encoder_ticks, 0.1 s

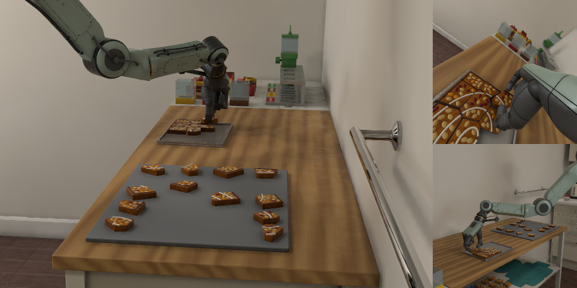R joints -27 34 61 28 -70 -50, 631 401 30, 0 0 -100, 28 96 0, 27, tips 22 25 129, 22 87 131, 8 54 76, -14 52 68. Torso joints 685. Base. Camera 331 -1644 513, 15 95 -26, 99 -15 1
1737,2438,2743,2365,1248,1478,27,22,25,129,22,87,131,8,54,76,-14,52,68,685,0,0,2048

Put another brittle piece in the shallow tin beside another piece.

1737,2436,2739,2366,1254,1474,11,22,31,127,24,79,128,8,54,76,-14,52,68,685,0,0,2048
